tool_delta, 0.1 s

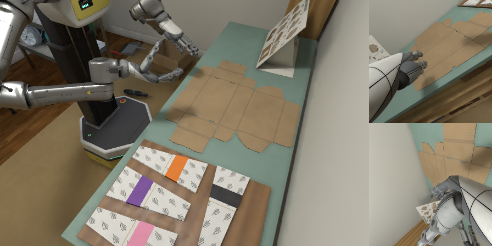R -51 446 672, 79 -45 42, 55 82 -14, 104, tips 9 -10 133, 25 112 135, 6 113 135, -11 113 131. L -52 594 944, 0 100 0, -90 0 44, 39, tips 30 -105 101, 29 -155 105, 5 -165 110, -19 -157 105. Base. Camera 1525, 0 76 65, 100 0 0

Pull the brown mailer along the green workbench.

R557527483498560538500t500500500i500500500m500500500r500500500 L500500500500500500501t500500500i500500500m500500500r500500500
